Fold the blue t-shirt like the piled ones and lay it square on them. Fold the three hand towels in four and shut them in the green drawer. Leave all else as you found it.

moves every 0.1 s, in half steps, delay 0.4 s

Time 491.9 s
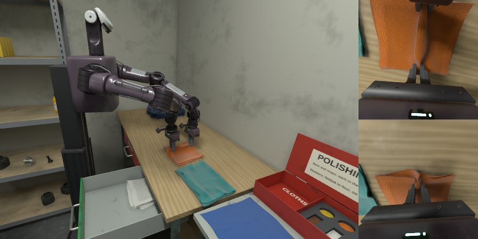C520 R494648506505600503451500587012e482549437 L524648523496600497450501587009e464546553

R489452506504500501500 L489450506506502501500
R487456508506502501500 L487452508506502501500
R484460510506502503500 L486458510506502501500
R484466512506502503500 L484466512508502501500
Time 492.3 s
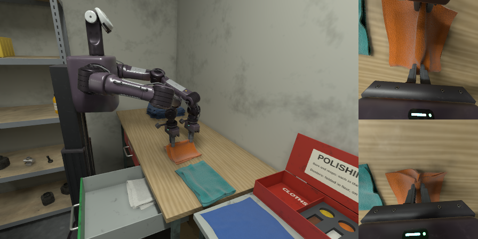C520 R494640506504600505452498587012e483545435 L523640523494600499451498587009e465541555

R481472515508502503500 L481472515510502502500e503474496
R474476522510502502500 L476474523510502503500e500470500
R467478529510502502500 L469476530510502503500e498470512
R462480537508502503500 L464478537510502502500e495466519
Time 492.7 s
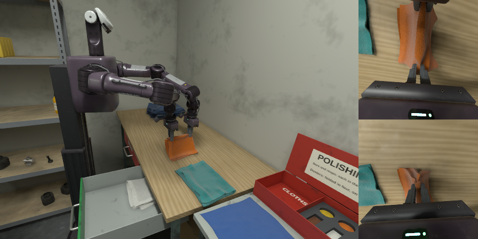C520 R491630508503600509452494588012e483541432 L521631525494600503452495588009e465534558

R459480544508502503500 L461480543510504502500e495468519
R457482546508502503500 L457482546510504503500e491470529
R454484548510502502500 L454484548510502503500e491476531
R452490549510502502500 L454490548512502504500e491488531
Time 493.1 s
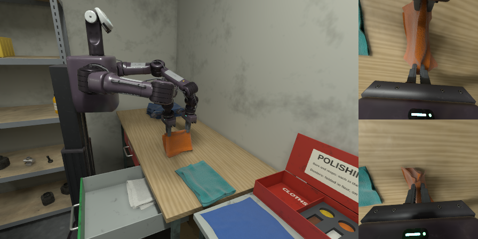C520 R487625513502599515454487588012e483540431 L516625528492599509454488588009e465527562

R452490549510500503500 L454492548512504504500e490484529
R452494547510500503500 L454494550510504502500e488474523
R452498547510502503500 L454496550510502502500e489474521
R450498551510502502500 L452496549512502504500
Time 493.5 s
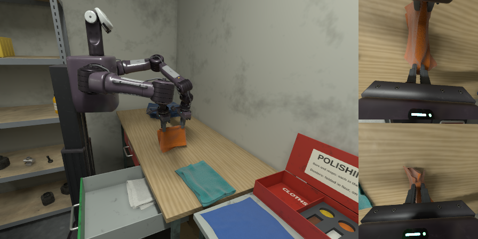C520 R478621522500598521455481587012e483541436 L507621538491598516456482588009e463520569

R449498553510500502500 L449498553512502504500
R447498555510500503500 L447500555512502504500
R447498557510500503500 L447498557512502502500
R445500558510502502500 L445498558512502502500
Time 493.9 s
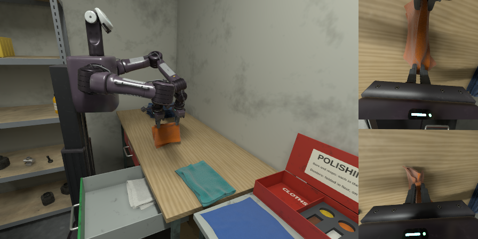C520 R468620533498596528457474586012e483544443 L498620548489597523458475587009e459515577

R443500558510502502500e490508549 L445498558510502503500
R445498556508500501500e486516549 L445498556510502503500
R449498553508500501500e479538543 L449498555510502502500
R452498549508500501500e478538539 L454500550510502502500
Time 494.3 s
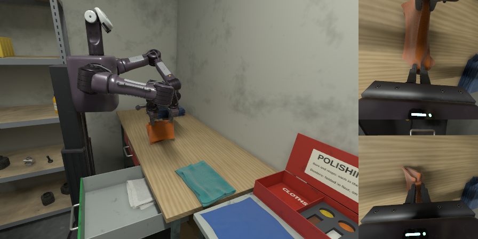C520 R457620545496594535458467584012e482548452 L487620559488595530460468586008e456512584

R457500542508500501500e476536535 L457498542508502503500
R464498535506500501500e478536527 L464498535508500501500
R471500528504500501500e480528523 L471498528506500501500
R479500519504500501500e488516514 L481498519
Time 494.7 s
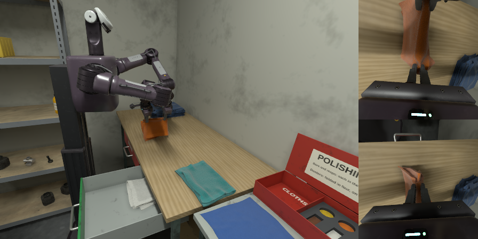C520 R445620558496591541459461582012e478552463 L475620572487592536462462584008e450511593

R486498510e491516507 L488498510
L493498503504500501500
L498498500
hold
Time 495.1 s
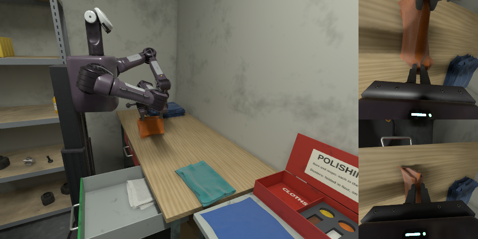C520 R437620567495590544459458581012e473559470 L467620580486591540462458582008e446510598

R496500497
hold
hold
hold
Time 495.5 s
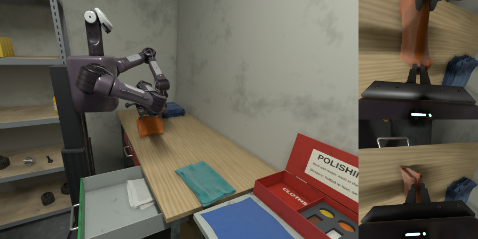C520 R435620568495589545459457580012e472561471 L466620582485590541463457582008e445510599

hold
hold
hold
R498498498
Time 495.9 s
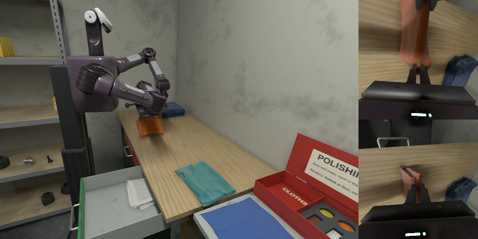C520 R435620568495589545459457580012e472561471 L466620582485590541463457582008e445510599

hold
hold
hold
hold
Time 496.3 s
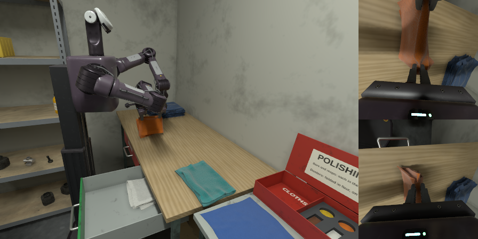C520 R435620568495589545459457580012e472561471 L466620582485590541463457582008e445510599

hold
hold
hold
B498498500
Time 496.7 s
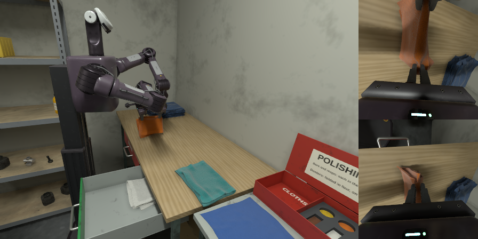C520 R435620568495589545459457580012e472561471 L466620582485590541463457582008e445510599

B494493501
B488485501
B483478502
B477471502
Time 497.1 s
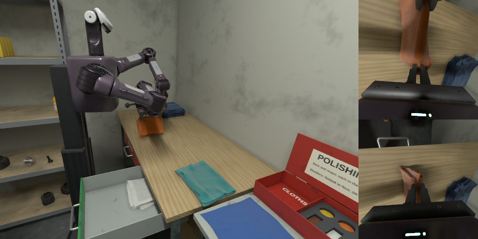C520 R435620568495589545459457580012e472561471 L466620582485590541463457582008e445510599

B472465502
B468459503
B464455504
B461452504
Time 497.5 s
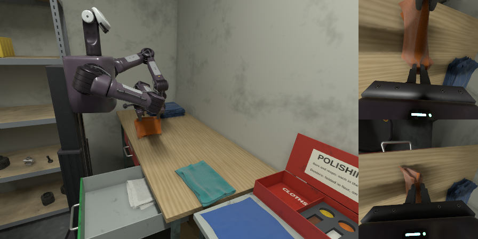C520 R432621563494589545459457580012e469561464 L462621576485590541462457582008e441510593

B459450503
B458447503
B458446504
B458447504
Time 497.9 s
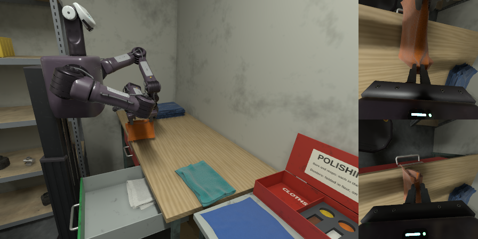C520 R420620543494589545458457580012e458561446 L451620557485590541462457582008e430510574

B459448504
B460450504
B463454504
B466458503
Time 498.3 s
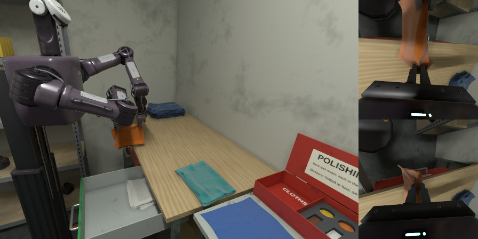C520 R405620518494589545457457579012e444561421 L436620532484590541461457581008e415510549

B471463502
B475469502
B480475502
B486482502
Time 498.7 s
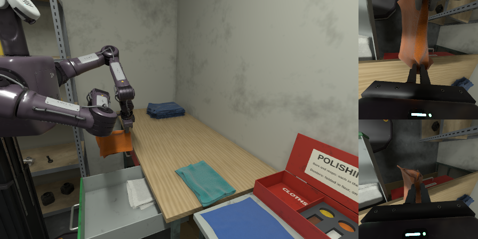C520 R391620493493589545456457579012e431561397 L421620508484590541460457581008e400510525

B492489501
hold
hold
hold
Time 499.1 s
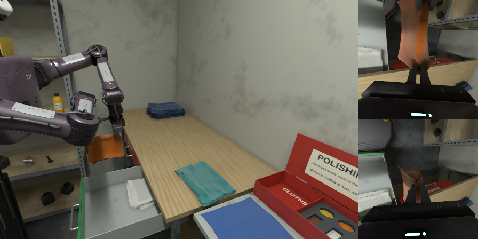C520 R383620477493589545456457579012e423561382 L413620492484590541459456580008e391510509

hold
hold
hold
hold
